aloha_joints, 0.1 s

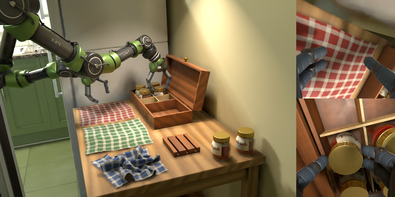R joints -36 44 57 -27 -71 -135, 660 144 84, 0 0 -100, -99 11 0, 52, tips 0 -36 145, 12 33 146, -12 34 146. L joints -23 -36 139 -46 -56 -128, 371 214 66, 39 13 -91, 86 31 41, 59, tips 0 39 145, 12 -37 147, -12 -37 147. Torso joints 586. Base. Camera 267 -1223 522, 22 92 -33, 96 -26 -7
[-0.393, -0.622, 2.419, -0.810, -0.983, -2.235, 0.47, 0.000, 0.039, 0.145, 0.012, -0.037, 0.147, -0.012, -0.037, 0.147, -0.632, 0.764, 0.989, -0.477, -1.239, -2.362, 0.41, 0.000, -0.036, 0.145, 0.012, 0.033, 0.146, -0.012, 0.034, 0.146, 0.586, 0.000, 0.000, 0.000]

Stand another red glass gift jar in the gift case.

[-0.394, -0.622, 2.419, -0.810, -0.983, -2.235, 0.47, 0.000, 0.039, 0.145, 0.012, -0.038, 0.147, -0.012, -0.038, 0.147, -0.633, 0.762, 1.013, -0.476, -1.255, -2.370, 0.43, 0.000, -0.035, 0.145, 0.012, 0.037, 0.147, -0.012, 0.034, 0.147, 0.586, 0.000, 0.000, 0.000]
